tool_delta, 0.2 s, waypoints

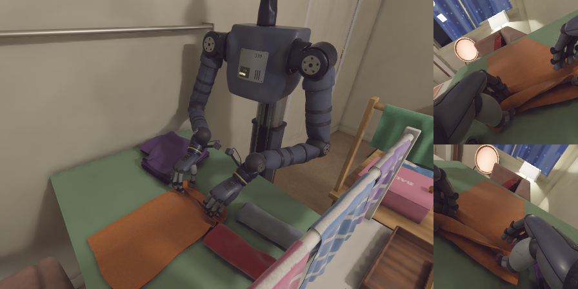R -102 614 664, 2 95 -32, -69 -22 -69, 30, tips 15 24 124, 21 69 125, 4 69 125, -13 70 121, -28 72 109. L -1 614 568, -34 94 0, 68 25 69, 27, tips 15 -27 124, 21 -68 125, 4 -69 125, -13 -66 122, -28 -68 109. Base. Camera 1441, 1 53 85, 100 -3 0

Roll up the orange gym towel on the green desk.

R500500500500500500501t500500500i500500500m500499500r500499500l500499500 L500503498503500501473t504468487i500517495m500509497r500501500l500501500 B500500500
